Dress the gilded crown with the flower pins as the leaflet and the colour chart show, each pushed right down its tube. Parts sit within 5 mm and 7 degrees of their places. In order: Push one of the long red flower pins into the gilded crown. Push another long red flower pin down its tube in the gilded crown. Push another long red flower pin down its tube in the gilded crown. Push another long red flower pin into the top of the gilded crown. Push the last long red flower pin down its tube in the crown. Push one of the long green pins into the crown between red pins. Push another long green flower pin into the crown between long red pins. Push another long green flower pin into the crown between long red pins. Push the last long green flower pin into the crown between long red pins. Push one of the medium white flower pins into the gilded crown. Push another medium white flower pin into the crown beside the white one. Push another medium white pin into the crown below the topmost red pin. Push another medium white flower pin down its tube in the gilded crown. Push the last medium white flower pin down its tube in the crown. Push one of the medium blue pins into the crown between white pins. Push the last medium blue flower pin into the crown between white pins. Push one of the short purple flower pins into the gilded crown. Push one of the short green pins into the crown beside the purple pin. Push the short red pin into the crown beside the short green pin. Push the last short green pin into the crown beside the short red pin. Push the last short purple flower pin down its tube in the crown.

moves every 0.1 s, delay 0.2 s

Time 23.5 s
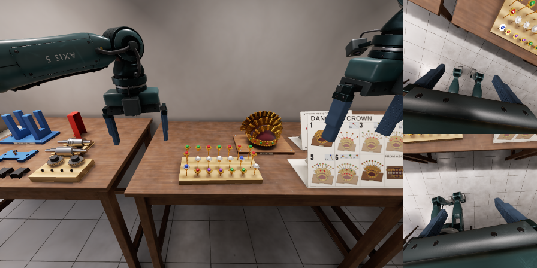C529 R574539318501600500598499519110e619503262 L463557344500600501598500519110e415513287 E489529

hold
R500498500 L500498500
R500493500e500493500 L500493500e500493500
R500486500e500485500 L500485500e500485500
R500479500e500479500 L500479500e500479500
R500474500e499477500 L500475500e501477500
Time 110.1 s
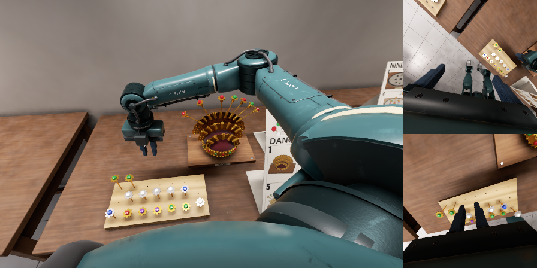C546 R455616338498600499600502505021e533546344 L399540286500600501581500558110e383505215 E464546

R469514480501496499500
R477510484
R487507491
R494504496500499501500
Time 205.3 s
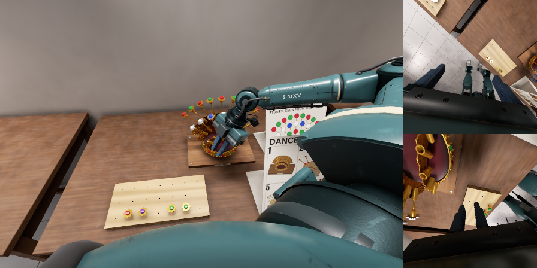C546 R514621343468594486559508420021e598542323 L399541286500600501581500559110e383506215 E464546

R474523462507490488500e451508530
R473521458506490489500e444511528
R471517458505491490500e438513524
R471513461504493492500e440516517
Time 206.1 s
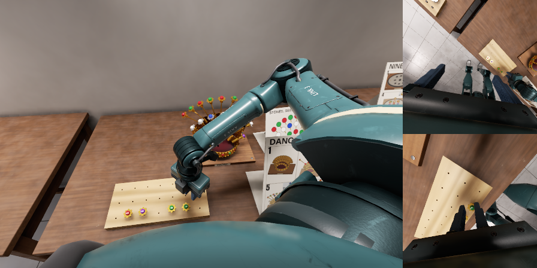C546 R491636311499600499579500439021e556551344 L399541286500600501581500559110e383506215 E464546

R496503496
hold
hold
hold
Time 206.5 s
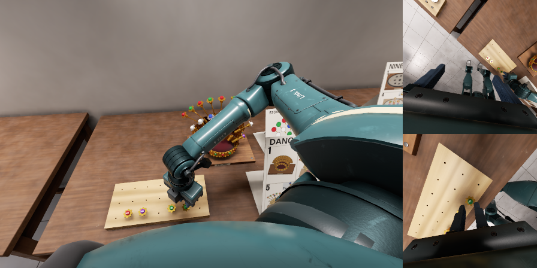C546 R488638308500600500580500439021e547553344 L399541286500600501581500558110e383506215 E464546

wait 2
R501509500
R501519500
R501520499
R500515499
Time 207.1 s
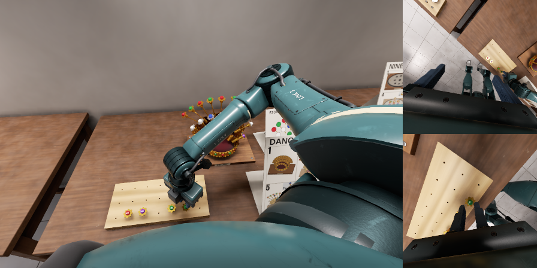C546 R488640308500600500580500439021e547554344 L399541286500600501581500559110e383506215 E464546

R500510500
R500507500
hold
hold
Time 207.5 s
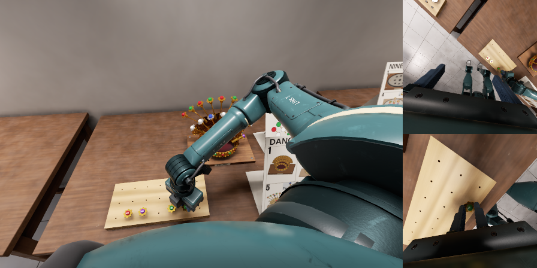C546 R488646308500600500580500439021e546558343 L399541286500600501581500559110e383506215 E464546

hold
R500501500500500500479
hold
hold
hold
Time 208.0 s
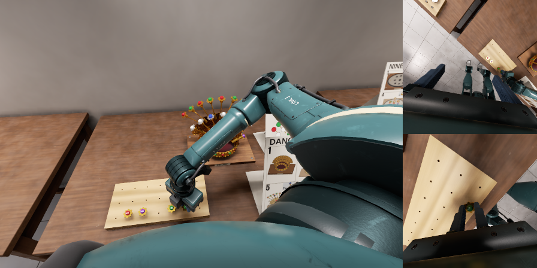C546 R488646308500600500580500440019e546558343 L399541286500600501581500559110e383506215 E464546

R501498500
R501492500
R501482501
R501472502
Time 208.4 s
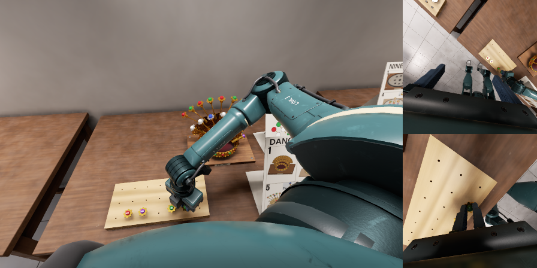C546 R488646308500600500580500440014e546558343 L399541286500600501581500559110e383506215 E464546

R508468510500500501500
R520470524499500503500e540475499
R528472535499500504500e556474494
R531472539500501505500e564476487
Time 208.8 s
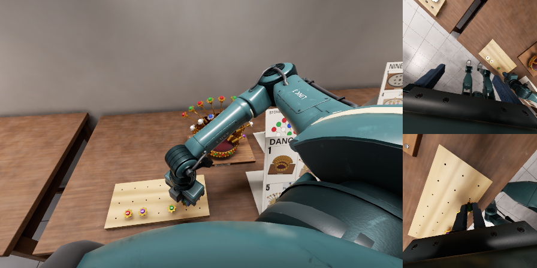C546 R490636309499600500580501439014e551552344 L399541286500600501581500559110e383506215 E464546

R532471537500501507500e565481478
R530470535499500509500e564485471
R530470535499500511500
R531470536499501513500
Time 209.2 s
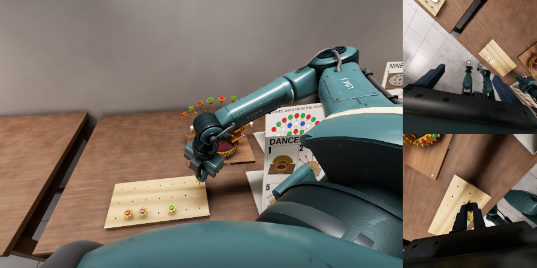C546 R503623324492600499579506439014e577542338 L399541286500600501581500558110e383506215 E464546

R532474537499501513500
R533481540499501512500
R534488543500501510500
R535493545500500508500
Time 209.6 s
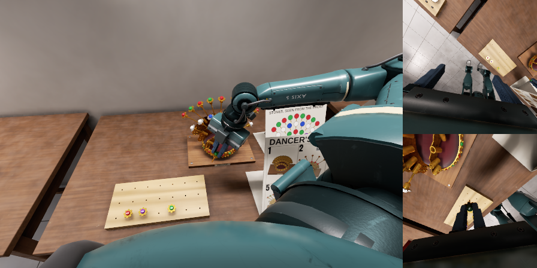C546 R516611339474597497576518438014e601540321 L399541286500600501581500558110e382506215 E464546

R533498542500500506500
R531500540500500505500
R525502534500500503500
R517503525500500502500
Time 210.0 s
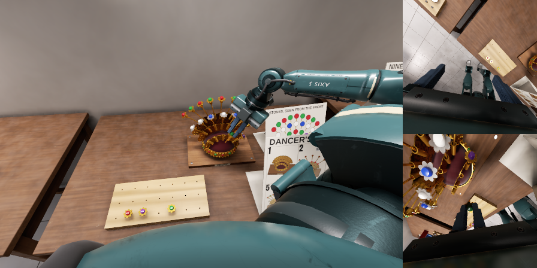C546 R530608357462592495573527437014e608540313 L399541286500600501581500559110e382506215 E464546

R510503516
R505503507
R502502502
hold
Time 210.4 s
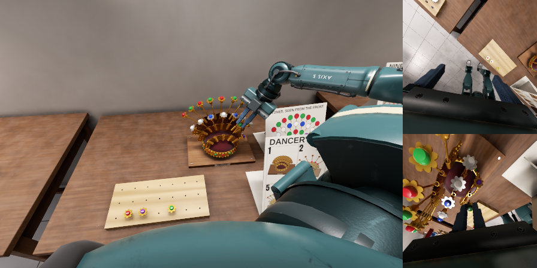C546 R538609368458591495572529437014e607540314 L399541286500600501581500559110e382506215 E464546

hold
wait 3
R498504501500500499500
R497508501500500498500
R497509500500500498500
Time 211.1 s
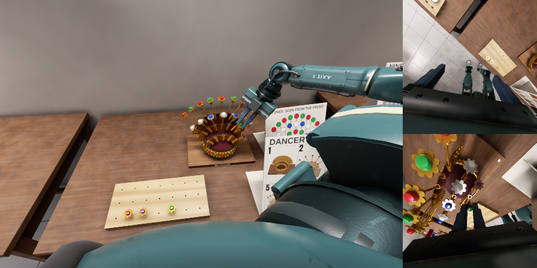C546 R539609369458591495572529437014e607540314 L399541286500600501581500559110e382506215 E464546

R497509499
R497511499500500501500
R496512500500500503500
R496513500500500505500
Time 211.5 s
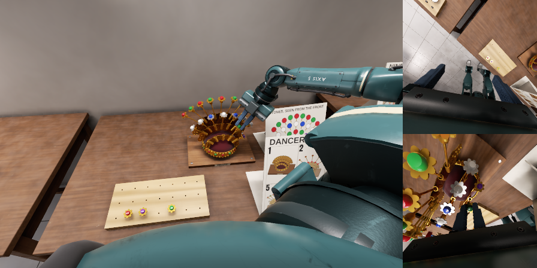C546 R538613369460592495572528437014e605540316 L399541286500600501581500559110e383506215 E464546

R496512500500500504500
R497509500500500503500
R498505500500500501500
R499503500
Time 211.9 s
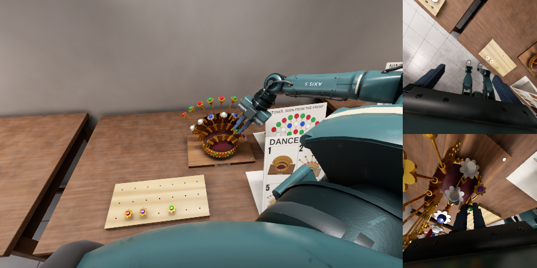C546 R536618369455589495571532437014e604541317 L399541286500600501581500558110e382506215 E464546

R499502500
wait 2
R499502500500500500510
R499502500500500500507
hold
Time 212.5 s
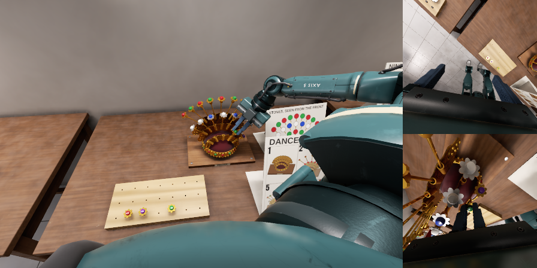C546 R535619369455589495571532437014e604541318 L399541286500600501581500558110e382506215 E464546

hold
R501499500
R503494500
R500489497
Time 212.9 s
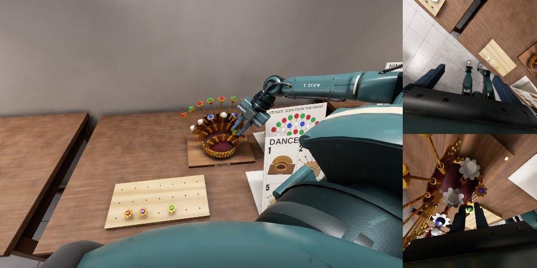C546 R535619369454589495571532437020e604541318 L399541286500600501581500559110e382506215 E464546

R493488489500499499500
R481491480501497498500
R469495471501495497500
R461499466501494497500
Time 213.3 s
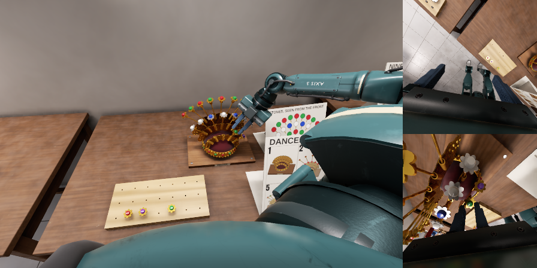C546 R535616367455589494571532437021e605540316 L399541286500600501581500559110e382506215 E464546

R458502465502493497500
R457504465502492496500e481499521 Le500501500
R458505466502491495500e474497526
R458506468503489494500e467497530
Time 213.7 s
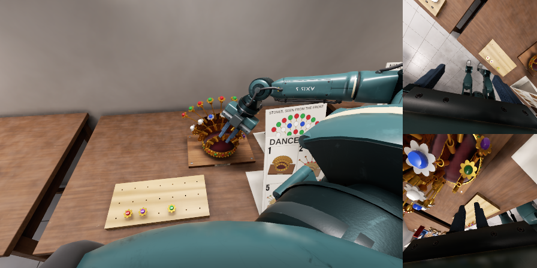C546 R520615354460591493577530444021e603541319 L399541286500600501581500559110e382506215 E464546

R458510468503487494500e458498532
R458511471504486493500
R459513473504485492500
R460514475504484492500
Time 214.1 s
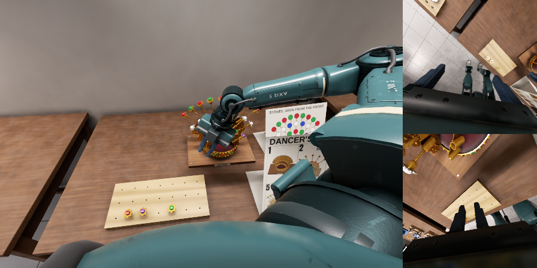C546 R501617340469595492588525459021e588539332 L399541286500600501581500559110e383506215 E464546

R460516476505484492500
R458516476505485492500e430504515
R457515475504486493500e429505508
R457514474504487494500e432507501
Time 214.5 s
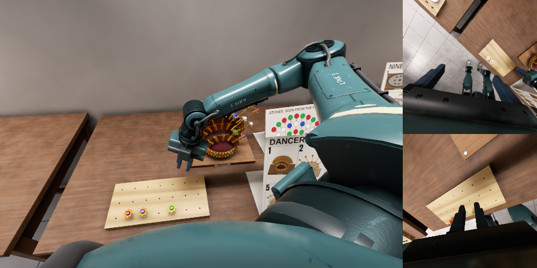C546 R484624329482598493597516482021e563541343 L399541286500600501581500559110e382506215 E464546

R457514473503489495500e435508495
R457513472503491495500e437511489
R457512472502492496500e441513484
R458511472502493497500
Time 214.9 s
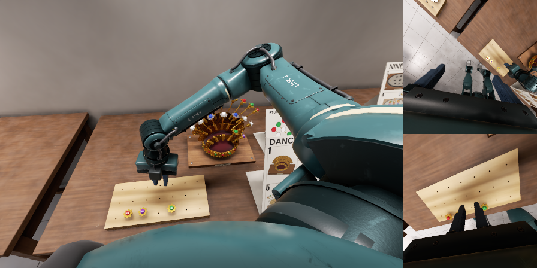C546 R465630318493600497600507501021e533543344 L399541286500600501581500559110e383506215 E464546

R462511474502495498500
R468510478501496499500
R477507485
R486505491500499500500
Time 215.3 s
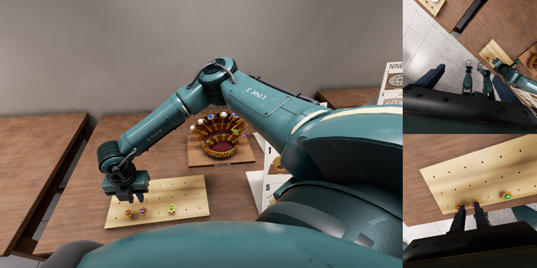C546 R447635307499600500599501511021e510549336 L399541286500600501581500559110e383506215 E464546

R494503495
R497502498
hold
hold
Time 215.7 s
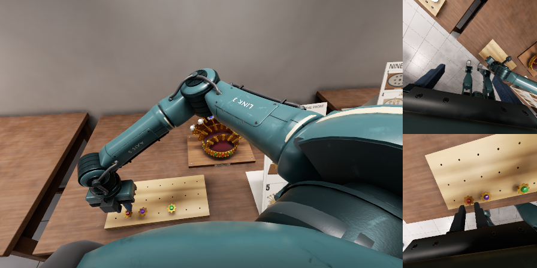C546 R441637302500600500599500513021e503552332 L399541286500600501581500558110e383506215 E464546

hold
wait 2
R500509501
R500519502
R500520502
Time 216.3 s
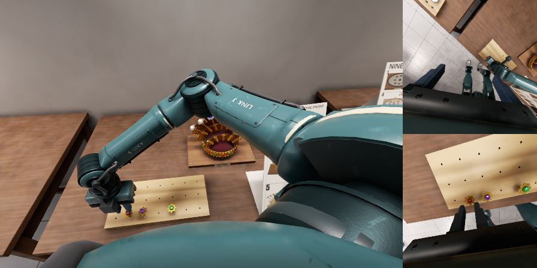C546 R440637302500600500599500513021e502552332 L399541286500600501581500559110e383506215 E464546

R500515501501499500500
R500510500
R500507500
hold
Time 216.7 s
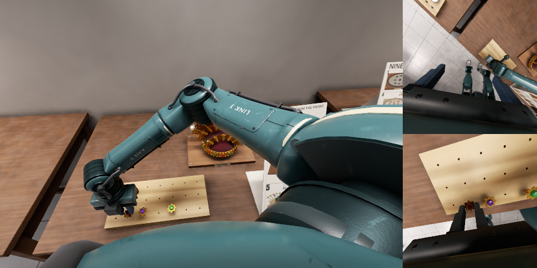C546 R440645302500600500599500514021e502556330 L399541286500600501581500559110e383506215 E464546

R500502500
hold
hold
R500501500500500500479
hold
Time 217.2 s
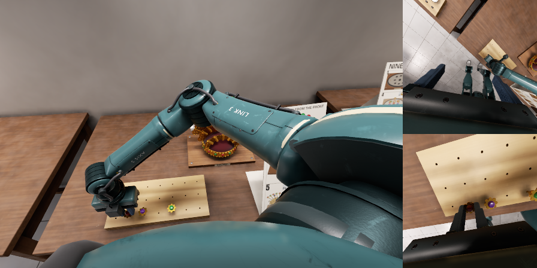C546 R440646302500600501599500514021e501557330 L399541286500600501581500559110e382506215 E464546

hold
hold
R500499500
R500493500
R501483501
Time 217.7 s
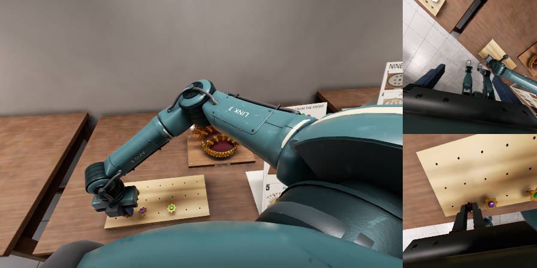C546 R440646302500600501599500514014e501557330 L399541286500600501581500559110e382506215 E464546

R501472502
R509468509
R523470521
R533474531
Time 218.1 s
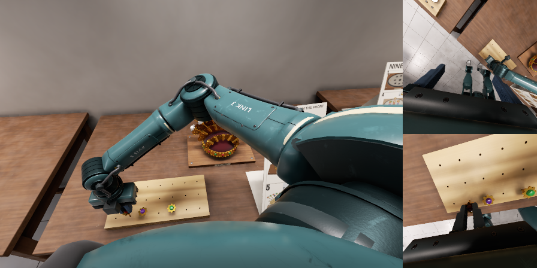C546 R440640303500600501599500514014e503553331 L399541286500600501581500559110e383506215 E464546

R537477535
R538478535500501499500e543480517
R539479535e545480514
R540480534e548482511 Le500501500
